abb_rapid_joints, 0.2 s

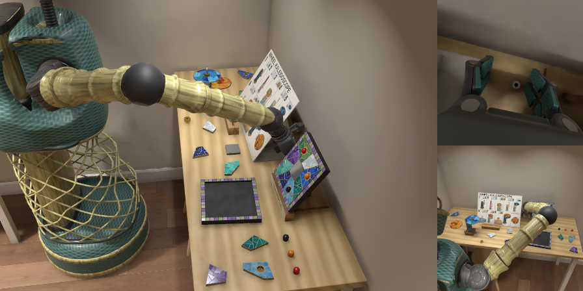R joints 120 38 33 87 -87 -30 -135, 956 -359 822, 55 3 -84, 5 -100 -1, 73. Torso joints 524. Camera 607 -1490 1808, 3 78 -62, 100 -4 0
MoveAbsJ [120.5,38.5,32.6,87.1,-86.6,-29.5,-135.2], vmax, fine, tool0;
g_MoveTo 72.6;
Set_torso [523.9];

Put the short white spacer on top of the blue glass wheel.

MoveAbsJ [120.1,38.2,32.3,87.0,-87.1,-28.9,-134.6], vmax, fine, tool0;
